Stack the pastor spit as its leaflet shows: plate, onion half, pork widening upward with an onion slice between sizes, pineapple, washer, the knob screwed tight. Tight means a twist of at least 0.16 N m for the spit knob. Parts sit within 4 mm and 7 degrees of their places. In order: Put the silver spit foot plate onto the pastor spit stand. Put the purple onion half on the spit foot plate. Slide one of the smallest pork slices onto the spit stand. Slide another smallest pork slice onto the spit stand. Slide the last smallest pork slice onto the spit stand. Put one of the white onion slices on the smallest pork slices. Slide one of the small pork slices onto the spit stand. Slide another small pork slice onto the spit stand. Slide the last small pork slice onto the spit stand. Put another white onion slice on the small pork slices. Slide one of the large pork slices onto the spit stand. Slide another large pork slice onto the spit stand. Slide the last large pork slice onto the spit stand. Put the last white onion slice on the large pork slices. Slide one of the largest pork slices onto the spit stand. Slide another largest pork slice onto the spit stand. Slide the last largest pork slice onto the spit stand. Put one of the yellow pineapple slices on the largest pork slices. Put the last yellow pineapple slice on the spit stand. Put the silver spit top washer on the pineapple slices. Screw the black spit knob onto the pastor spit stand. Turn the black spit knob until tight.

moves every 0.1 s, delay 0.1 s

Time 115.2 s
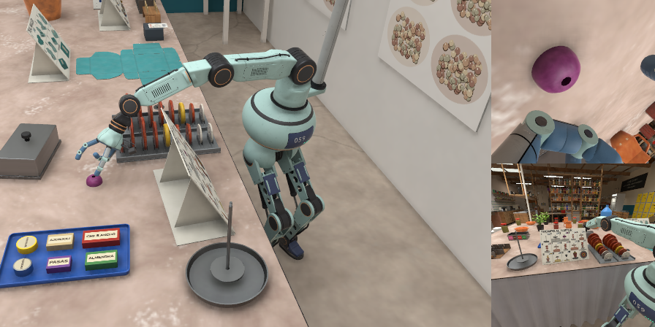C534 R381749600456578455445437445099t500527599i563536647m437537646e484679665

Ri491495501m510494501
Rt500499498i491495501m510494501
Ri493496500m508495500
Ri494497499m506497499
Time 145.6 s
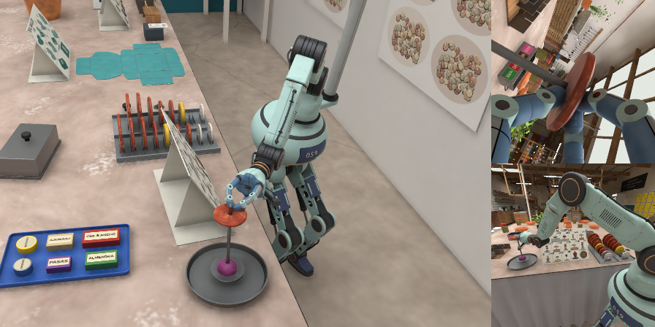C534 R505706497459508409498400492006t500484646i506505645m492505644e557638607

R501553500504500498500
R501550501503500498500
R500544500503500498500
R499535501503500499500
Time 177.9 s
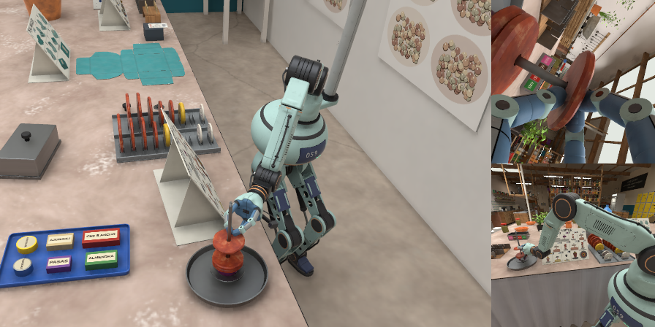C534 R505728497459511409496401490006t500485646i507506644m494506645e555652600

R500509500
hold
hold
hold
R500500500501500499500i495495497
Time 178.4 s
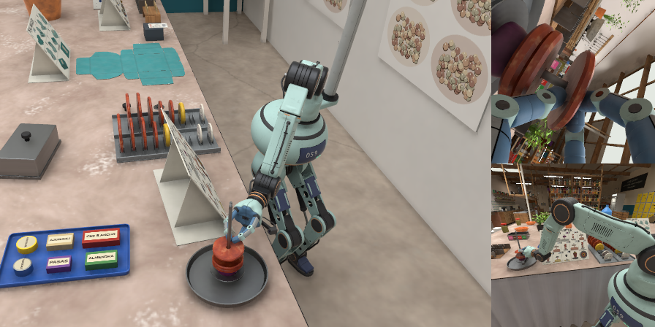C534 R505733497459513410495401488006t500485646i507506644m494506645e554655599

R500500500507500497500t500504499i498498499m502497499
R500500499514500495500t500499500i501500500m499500500
R501499500517500493500t500498500i502501500m498501500
R501499502516500493500t500496500i504502500m496502500
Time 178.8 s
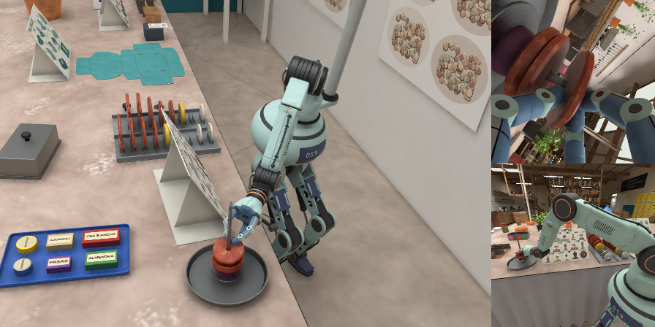C534 R505734496460527412490404475009t500483647i508506644m493506645e555651601

R502500505511500495500t500494499i508504501m490505500
R503500508506500497500t500493500i508504502m490505501
R504501510503500499500t500496500i507503502m492503501
R505503511
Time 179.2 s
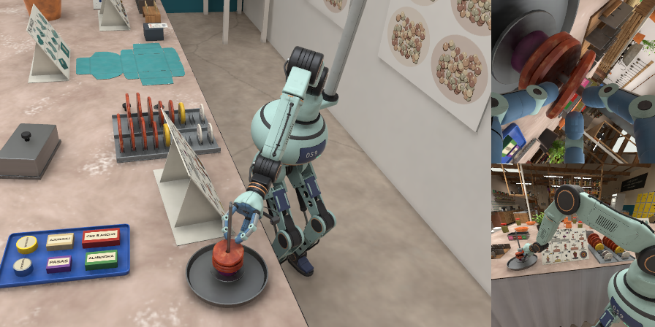C534 R506734499463542417483409462026t500475646i515510645m484511646e556645604

R506502512i503501501
R506501514t500502500m499500501
R508500519t500503500
R509499524501500500500t500502500
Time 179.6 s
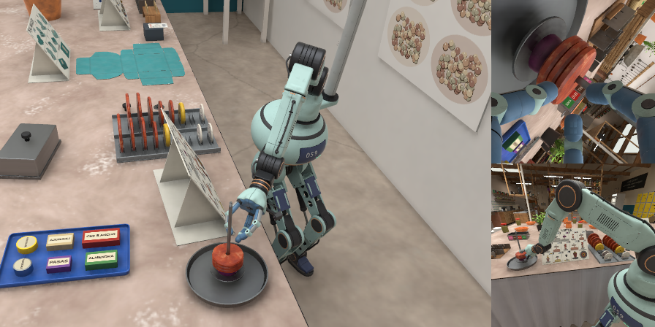C534 R509735505463542417484409461029t500476646i519511646m481511646e557641605

R506496531505501499500
R502494538509502499500
R497493546511503499500
R494494552513504498500
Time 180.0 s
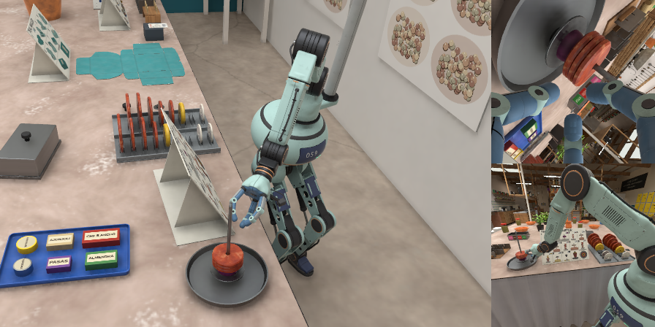C534 R511733520462549422482413454028t500477646i519511647m481511647e560632611

R492495555514505498500
R490496556514506498500
R489498555513506498500
R488499556513506497500
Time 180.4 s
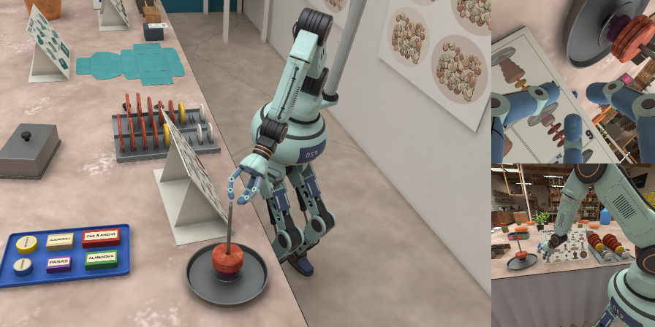C534 R508731545458565436475424440028t500477646i519511647m481511647e561620623

R486499555512507496500
R485499555512507496500
R485500555512507496500
R485501555511508496500
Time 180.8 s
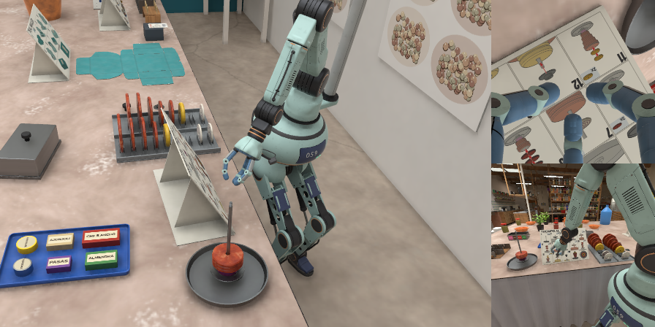C534 R503732570457577452465437431028t500477646i519511647m481511647e562612634

R484501554510509495500
R483501556510510495500
R483501557511511494500
R482501559511512492500
